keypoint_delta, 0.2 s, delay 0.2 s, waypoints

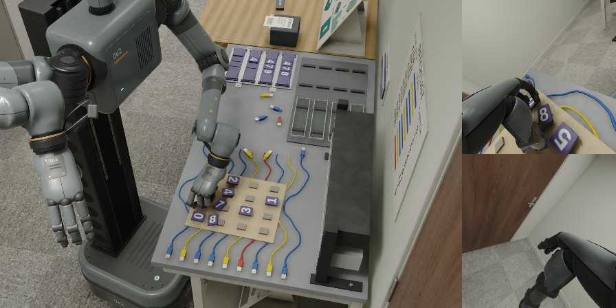R -299 814 614, -1 100 0, 31 0 -95, 96, tips 17 -13 122, 29 106 123, 6 107 125, -18 107 121. L -94 1267 994, 1 100 0, 54 -1 84, 23, tips 17 -19 108, 26 -74 109, 6 -43 74, -13 -40 66. Base. Camera 1296, -1 73 68, 100 1 0

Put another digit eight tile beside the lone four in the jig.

R500501500499500500501499500 L499509499498501495503500503t500500500i500501500m500500500r500500500 B500500500
